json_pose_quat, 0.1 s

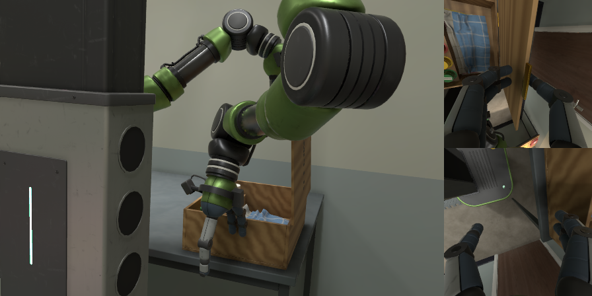R 132 -185 871, 22 -1 -97, 97 -12 22, 120, tips 0 -69 146, 12 68 147, -12 68 147. L 382 -267 1134, 1 -43 -90, 3 -90 43, 20, tips 0 19 145, 12 -18 146, -12 -18 147. Base. Camera -561 -433 1200, 92 34 -18, 36 -93 5
{"right": {"position": [0.132, -0.185, 0.871], "rotation": [0.077, 0.743, 0.660, 0.082], "gripper": 0.120, "thumb": [0.000, -0.069, 0.146], "index": [0.012, 0.068, 0.147], "middle": [-0.012, 0.068, 0.147]}, "left": {"position": [0.382, -0.267, 1.134], "rotation": [0.219, 0.976, 0.015, 0.003], "gripper": 0.020, "thumb": [0.000, 0.019, 0.145], "index": [0.012, -0.018, 0.146], "middle": [-0.012, -0.018, 0.147]}, "base": [0.000, 0.000, 0.000]}

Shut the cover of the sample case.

{"right": {"index": [0.012, 0.068, 0.146]}, "left": {"position": [0.381, -0.241, 1.131], "rotation": [0.240, 0.971, 0.015, 0.006]}}
